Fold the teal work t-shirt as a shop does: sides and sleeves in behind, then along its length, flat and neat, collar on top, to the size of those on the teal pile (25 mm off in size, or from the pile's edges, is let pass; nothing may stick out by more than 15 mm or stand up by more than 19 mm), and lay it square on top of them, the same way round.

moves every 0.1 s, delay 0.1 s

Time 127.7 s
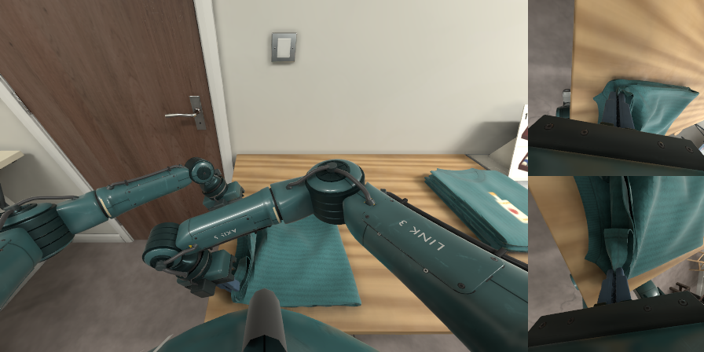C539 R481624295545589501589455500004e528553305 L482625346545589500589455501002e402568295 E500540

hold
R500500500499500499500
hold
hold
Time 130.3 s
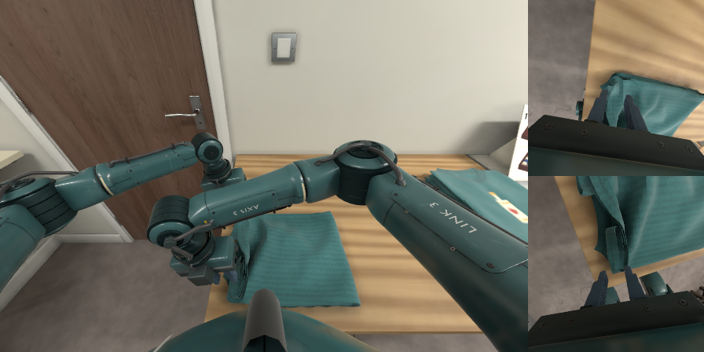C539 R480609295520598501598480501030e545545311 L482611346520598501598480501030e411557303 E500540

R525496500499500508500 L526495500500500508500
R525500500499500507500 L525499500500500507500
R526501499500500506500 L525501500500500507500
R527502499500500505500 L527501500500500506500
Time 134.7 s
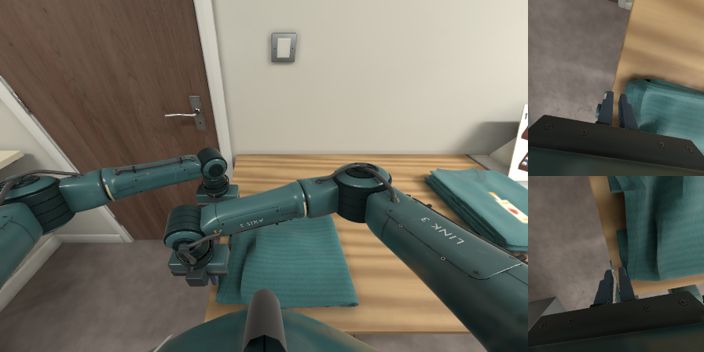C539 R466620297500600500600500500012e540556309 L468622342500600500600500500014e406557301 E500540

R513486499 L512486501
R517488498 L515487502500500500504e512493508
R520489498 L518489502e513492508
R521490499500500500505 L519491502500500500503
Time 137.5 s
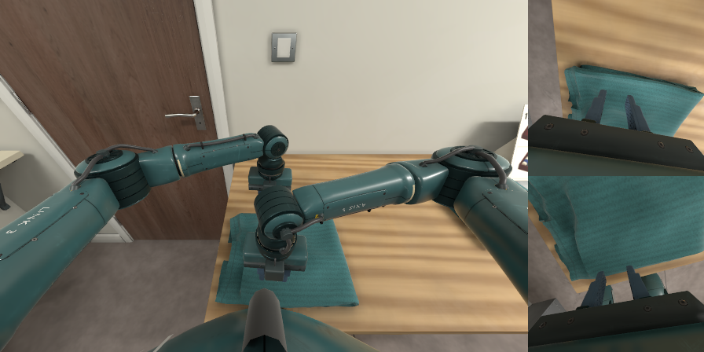C539 R504608295499600500600501490038e578548309 L503610345499600500599501490034e437552311 E500540

R500500499499519501500 L500499501499518501505
R500500499499519501500 L500499501499519501500
R500500499499518501503 L500500501499519501500
R500499499500518501500 L500500501500518501500
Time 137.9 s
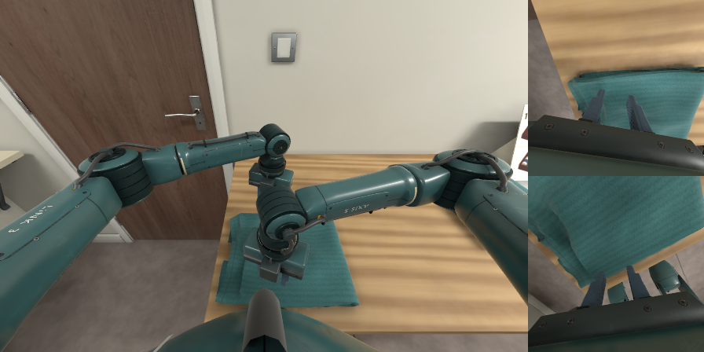C539 R504608294498600499593502463038e579550308 L504609346498600499593502463039e438551311 E500540

R500499499500518501500 L500499501500518501503e502494501
R500500499500518501500 L500499501499518501500
R500500499499518501503 L500500501499518502500
R500500500499519501500 L500500500499518501500
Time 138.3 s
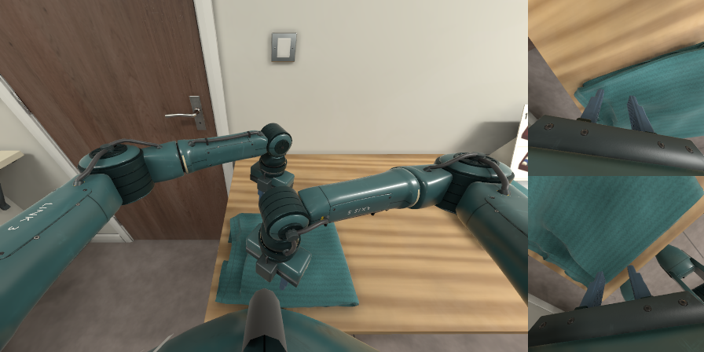C539 R504608294496600499578503437044e580551307 L503609346496600499578503437042e440549311 E500540

R500500500500519501500 L500499500499518501500
R500500500500518501500 L499499501499518501500
R500499500499518502500 L500500501500519501503
R500500500499518502500 L500501500499518501500
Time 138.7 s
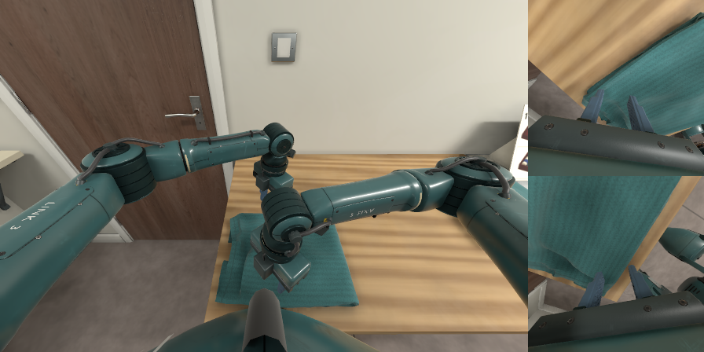C539 R504608294494600500560503420044e581553307 L504609346494600499560503420042e441549311 E500540

R500500499499518501503 L500501500498518501500
R500500499498518501500 L500500500498518501500
R500500500498518501500 L500500500498518501500
R500501500498518501500 L500500500498518502500e503495500
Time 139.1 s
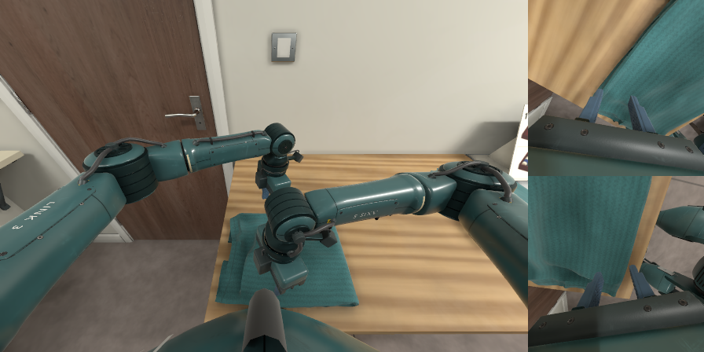C539 R504608294492600500536503407047e583554306 L503609346492600499536502407045e441549311 E500540

R500501500498518501500 L500501500498518502503
R500501500498518501500 L501500500498518501500
R500501500499518501503 L500500500498518501500
R500501500499518501500 L499501500498518501500
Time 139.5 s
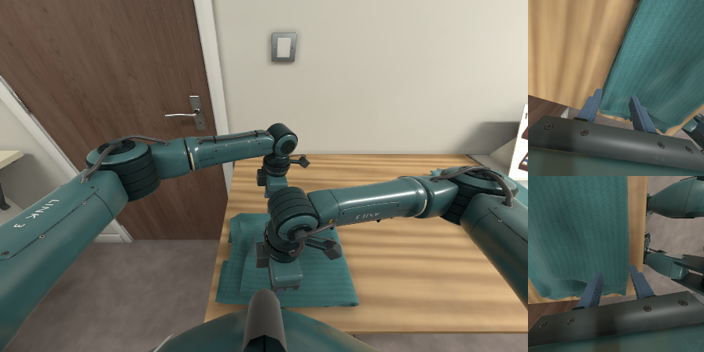C539 R504608294490599499510500401047e584556305 L504609346490599499510500401048e443548312 E500540

R500500500498518501500 L500501500498518501500
R500500500498519501500 L500501500498518501500
R500501500498519501500 L500501500498518501503
R500501500498518501500 L500501500498518501500
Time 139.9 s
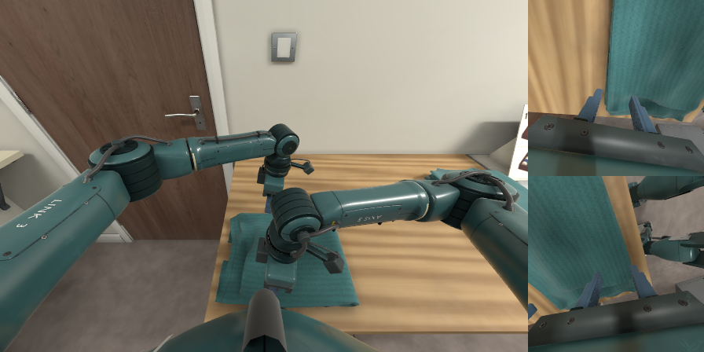C539 R504608294488599499479497402050e585559304 L503610346488599499480497402049e444548312 E500540

R500501500498518501503 L500501500498519501500
R500501500498518501500 L500500500498519501500e501497500
R500501500498518501500 L500500500498518501500
R500501500498518501500 L501501500497518501500
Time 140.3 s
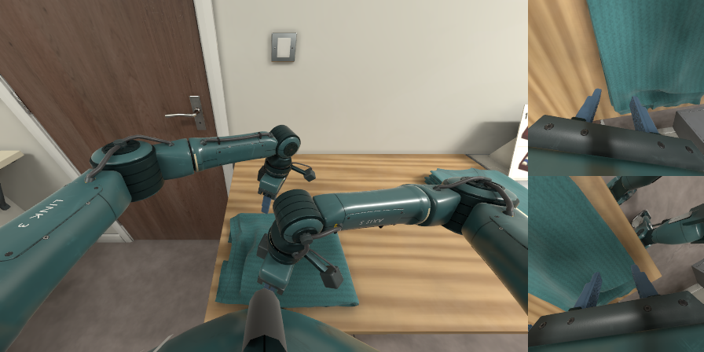C539 R504609294486599499454493412053e586561303 L503610346486599500454493412051e445547312 E500540

R500501500498518501500 L500502500497518501503
R500501500497518501500 L500501499497518501500
R500501500497518501503 L499501499497518501500
R500501500497518501500 L500501500497518501500
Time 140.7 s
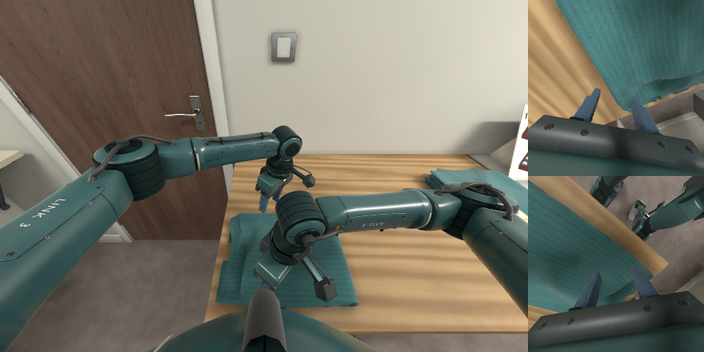C539 R504609294485599500434490425053e587563302 L504610346485599500434490425054e446547312 E500540

R499501500497518501500 L500502500497517501500e505496501
R499502500497518501500 L500501500496517502500
R500502500497518501500 L500501500497518501503
R500501500497518501500 L500501499497519501500
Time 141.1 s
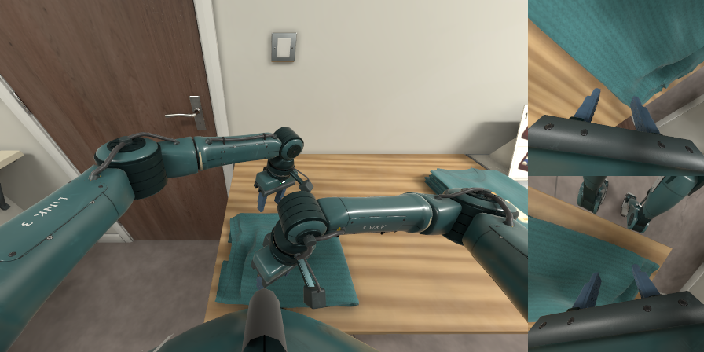C539 R504610294483599499417485446056e587565301 L503611346483598499418485446054e447546312 E500540

R500501500497518501503 L500502499497518501504
R500502500497518501500 L500501500496518501500
R500502500497518501500 L500502500496518501500
R500502500497518501500 L500502500497518501500
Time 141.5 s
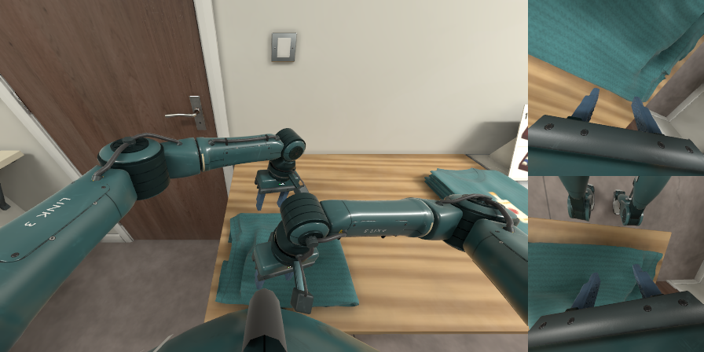C539 R504610294481598499406482471059e588567300 L503611346481598499406482471058e448546311 E500540

R500501500497517501500 L500502500497517501500
R500501500498514501500 L500501500498514501500
R500501500498510501500 L500501500498509501500
L500500500499505500500
